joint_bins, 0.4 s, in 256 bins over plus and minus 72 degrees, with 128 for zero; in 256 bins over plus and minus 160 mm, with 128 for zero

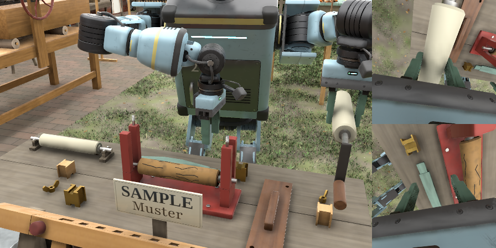R joints 123 12 -100 107 95 -79 16, 398 12 150, 0 0 -100, 98 -20 0, 66. L joints 141 51 -108 93 -73 91 32, 530 314 270, 0 -2 -100, -13 -99 2, 44. Torso joints 419. Base. Camera 1323 137 581, -90 -19 -39, -20 98 -1

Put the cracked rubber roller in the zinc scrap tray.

136 152 128 135 135 124 114 154 128 128 128 128 128 128 128 78 127 128 128 128
